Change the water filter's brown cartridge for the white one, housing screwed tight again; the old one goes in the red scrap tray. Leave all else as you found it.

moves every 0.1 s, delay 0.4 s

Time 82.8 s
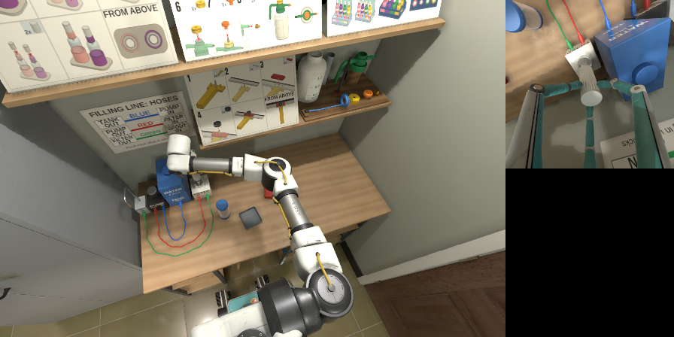C558 R426735395492596528423476559034t500477698i520511699m479513699e520670347

hold
hold
R499499498
R499499498
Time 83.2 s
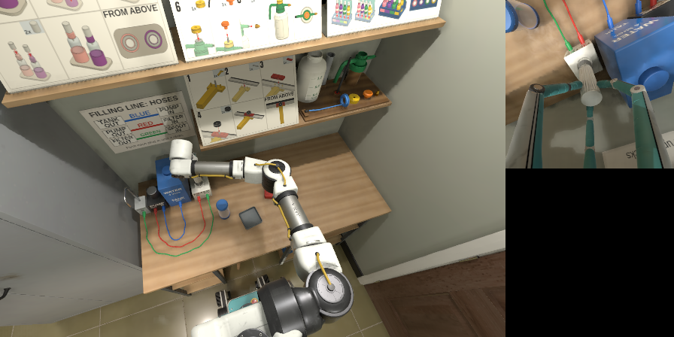C558 R426741396492595529423476559034t500477698i520511699m479513699e520673347

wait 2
R499499497
R498501496
R498503496
R498505497
R499506498
R500507499
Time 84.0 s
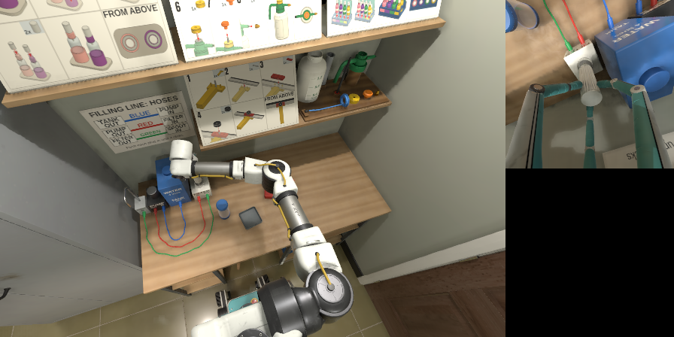C558 R426741396492595529423475559034t500477698i520511699m479513699e520673346

hold
hold
hold
hold
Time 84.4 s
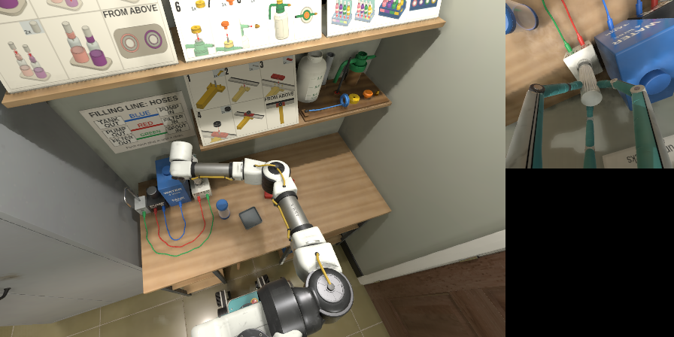C558 R426742395492595529423475559034t500477698i520511699m479513699e520674346

R499505498
R499512498
R499515498
R499513499
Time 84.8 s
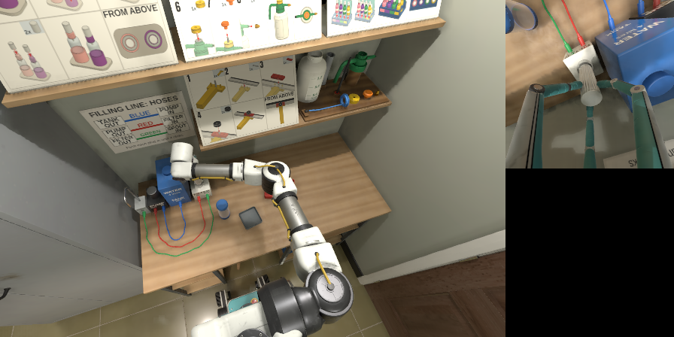C558 R426744395492595529423475559034t500477698i520511699m479513699e520675346

R499510498t500513497i477489492
R500508498
hold
hold
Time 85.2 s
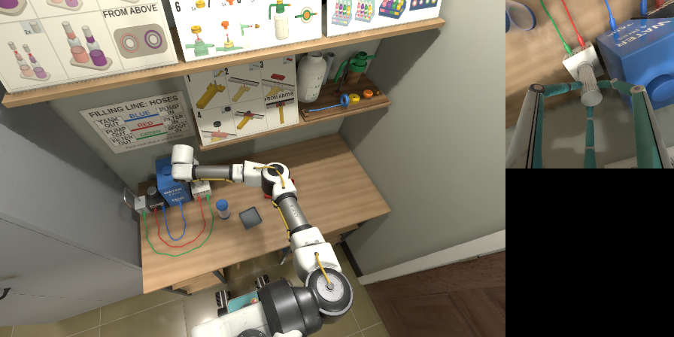C558 R426748395492595529423475559034t500477698i520511699m479513699e520676346

hold
R499500499500499500500t500510497i483492494m516492495
Rt500503499i494497498m505497499
R499500499500498500500t500499500i501500500m499500500
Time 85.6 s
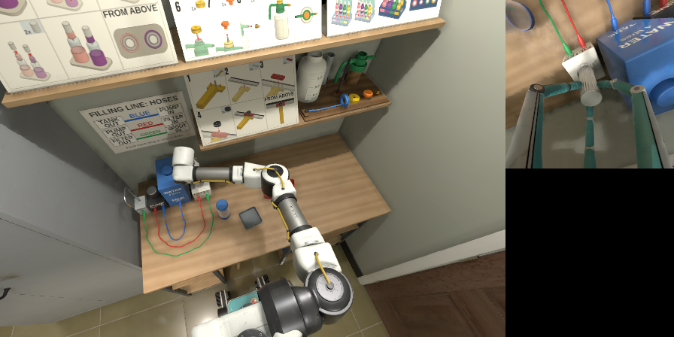C558 R426750395492595529423475559034t500477698i520511699m479512699e520678345

R499497498t500499500i501500500m499500500
R499487498500500500500t500498500i502501500m499501500
R499473498500501500500t500498500i502501500m499501500e501485503
R500457498t500494500i506504500m496503500e501477505
R501450496500501500500t500488501i511506500m491506500e503475505
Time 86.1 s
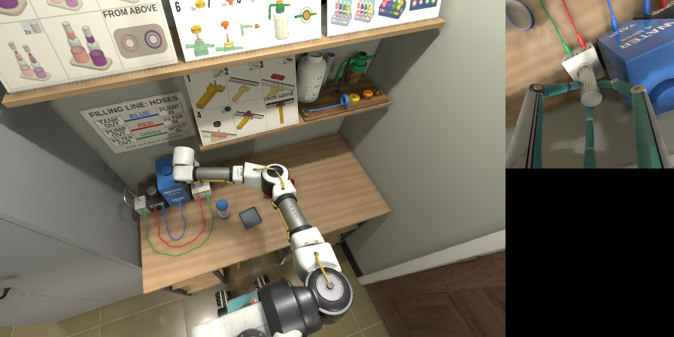C558 R426750395491595529422475558036t500476698i520512699m478513699e520678345

R506458488498501499500t500484501i515508500m486508500e506479505
R511474476496501499500t500486501i513507500m488507500
R518493463494500498500
R525506453492500497500t500496500
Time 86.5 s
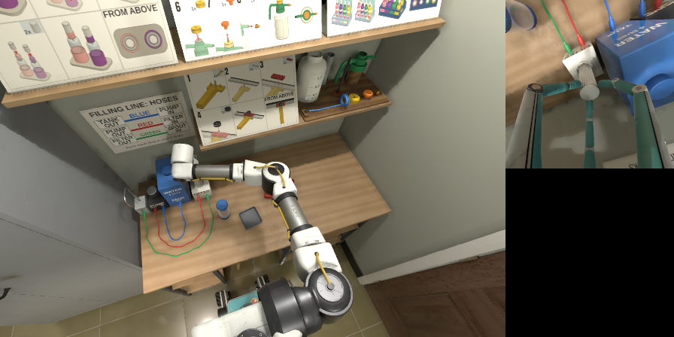C558 R426744395491595529422475558043t500472698i523514699m475514699e520674346

R530515447490500497500
R534519446489500497500
R538522450489500496500e535514501
R543525455489500496500
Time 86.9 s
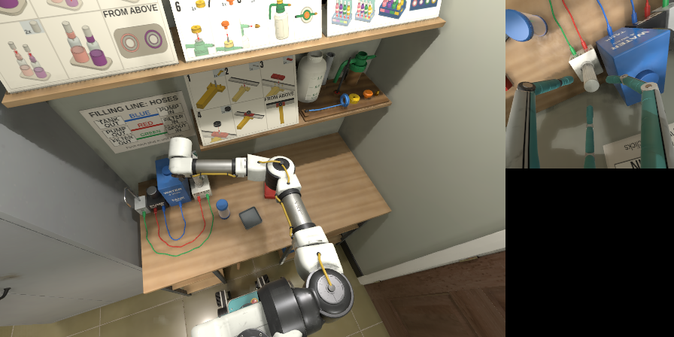C558 R428734391492596527423477559075t500456700i538522699m462522699e524670348

R548526463489500496500
R549528471489500496500
R543523480491500497500
R532517487493500498500
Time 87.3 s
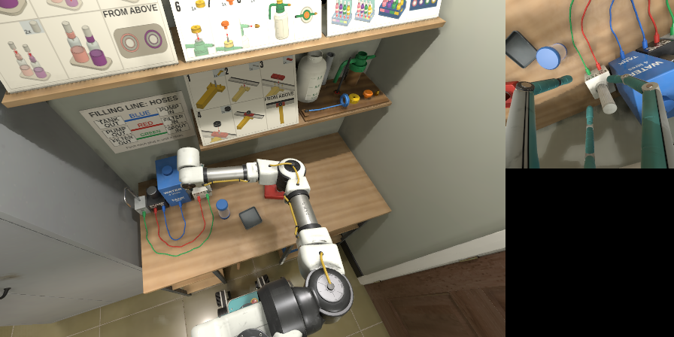C558 R440740372495599515422486561079t500454699i540523699m461523699e534675349

R520510492
R512506495497500499500
R506503497
hold
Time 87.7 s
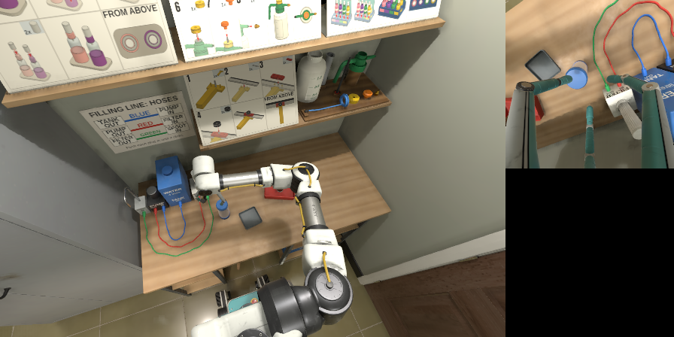C558 R453748362498600506422495562079t500454699i540523699m461523699e547680348

hold
hold
R499507498
R499514497
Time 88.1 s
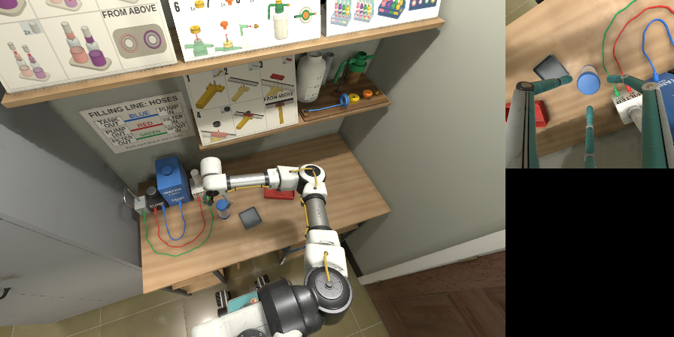C558 R460752359499600500422499562079t500454699i540523699m461523699e552681347

R500518497
R499515498
R500512498
R499508499
R499505499
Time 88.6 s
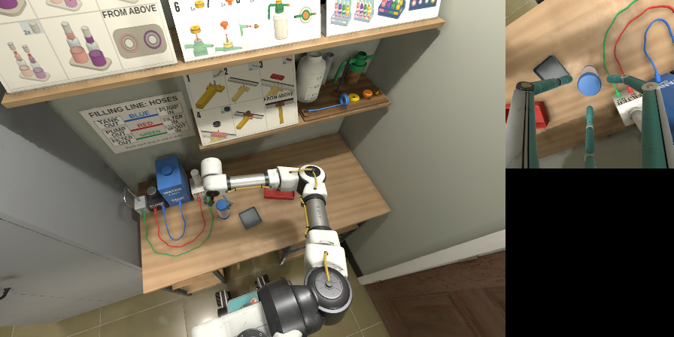C558 R461754359500600500422500562079t500454699i540523699m461523699e552682347

hold
hold
hold
R500507499t500503500i498499500m502499500
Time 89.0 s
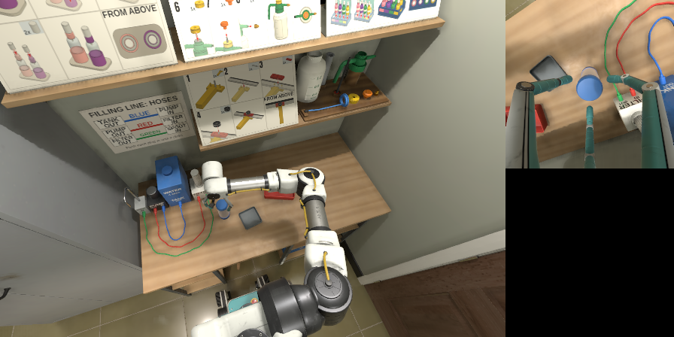C558 R461758359500600500422500562079t500454699i540523699m461523699e552685346

R500515499t500505500i496498500m504498500
R500519499t500505500
R499516499t500505500i496498500m504498500
R499510499t500505500i496498500m504498500
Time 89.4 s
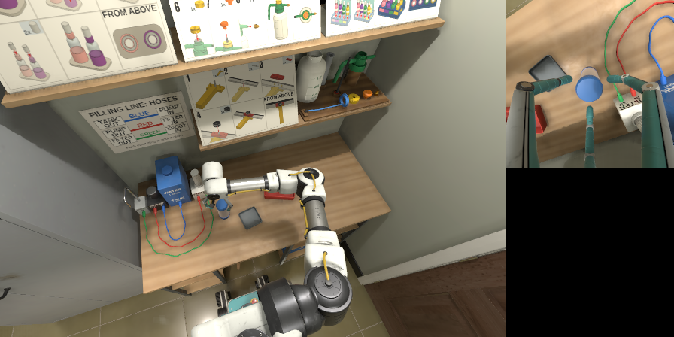C558 R461759359500600500422500562079t500454699i540523699m461523699e552685346

Rt500505500i496498500m504498500
Rt500505500i496498500m504497500
Rt500505500i496497500m504497500
Rt500505500i496497500m504498500
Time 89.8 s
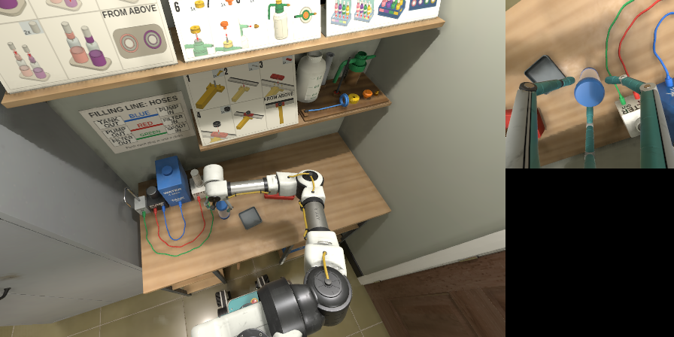C558 R461765359500600500422500562068t500460700i536521699m465521699e552687345

Rt500505500i496497500m504498500
Rt500499500i496498500m499500500
Rt500501500i499500500m500499500
R499491499t500508498i492496498m508495498
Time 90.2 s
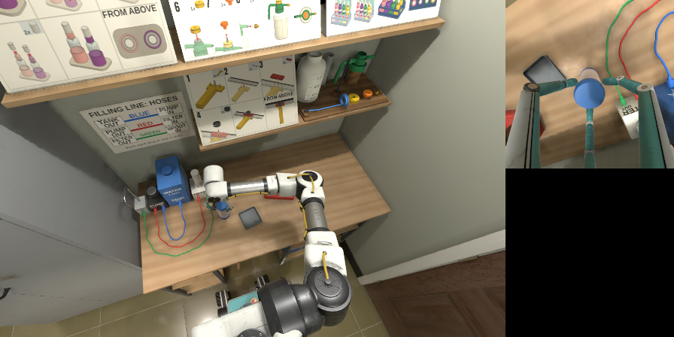C558 R461766359500600500422500562058t500465700i531518699m469518699e551688345

R498477499t500515496i485492496m517491496e500488504
R493460502t500519495i479487494m523487494e495479507
R484447507t500517496e486473509
R473439511m522485494e473468510
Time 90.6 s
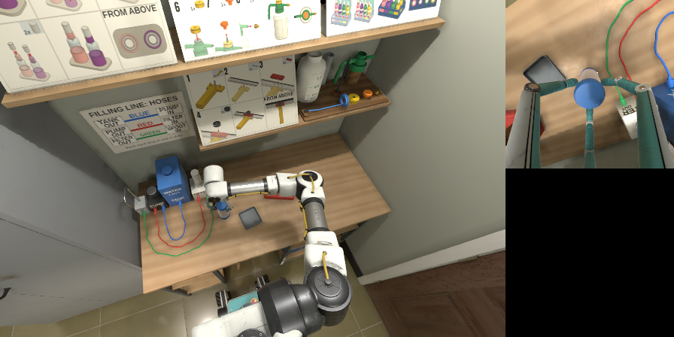C558 R461766359500600500422500562055t500466700i529516700m469518699e551688345

R465437516
R460437517
R458437518
R458437519
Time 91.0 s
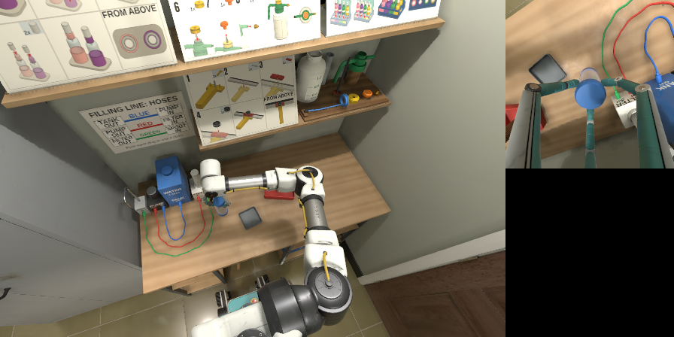C558 R458754361499600500422499562051t500470699i527516699m471518699e550683347

R458438520
R459440524
R460445531
R465454542
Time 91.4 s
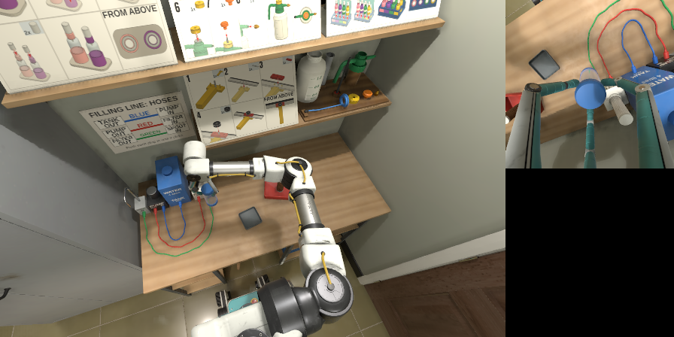C558 R446734367500600500422500562051t500470699i528516699m472518699e538673349

R471469553
R480483553
R488495544
R494500531
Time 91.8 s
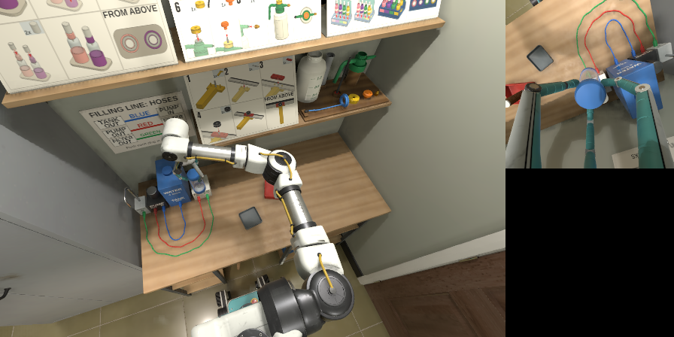C558 R433716376500600500422500562051t500470699i528516699m472518699e522661348

R498502519
R499501510t500515497i479488494m521485494
hold
hold
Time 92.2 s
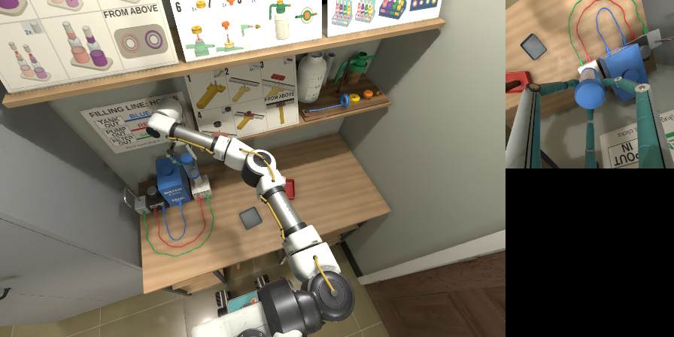C558 R427710392500600499422501562051t500470699i528516699m472518699e505653342

R500499499
hold
hold
R500505497
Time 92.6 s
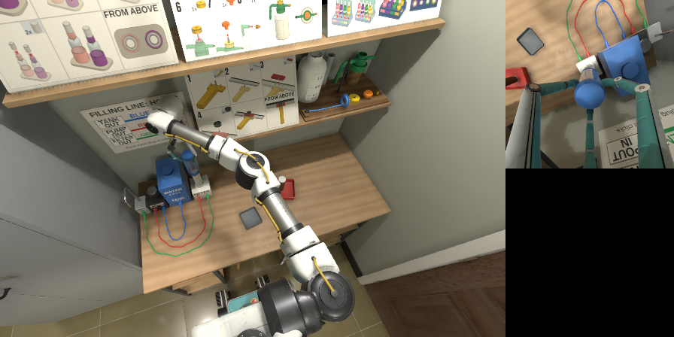C558 R426711396500600500422500562051t500469699i527516699m471517699e500652340

R500512497
R500521497
R500527497
R500538497e501517501
R500546497
